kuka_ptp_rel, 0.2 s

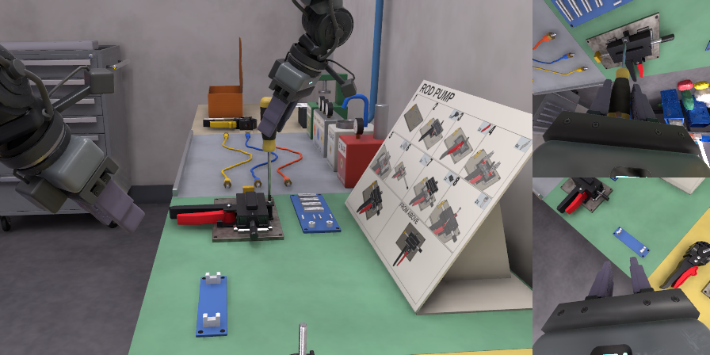R joints 42 99 -117 135 10 -6 -144, 204 -293 170, 42 49 -77, 76 -64 0, 32. L joints 94 -7 -132 70 -72 38 -49, 418 63 195, -42 24 -88, -50 -87 1, 35. Torso joints 508. Base. Camera 328 -848 388, 8 95 -31, 100 -9 0

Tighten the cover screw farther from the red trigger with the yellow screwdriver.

R: PTP_REL {A1 0.00, A2 -0.10, A3 -0.02, A4 0.01, A5 0.05, A6 -0.07, A7 0.01}
L: PTP_REL {A1 0.59, A2 -0.61, A3 -0.49, A4 1.03, A5 0.39, A6 -0.96, A7 -2.10}
L: GRIP(25.5)
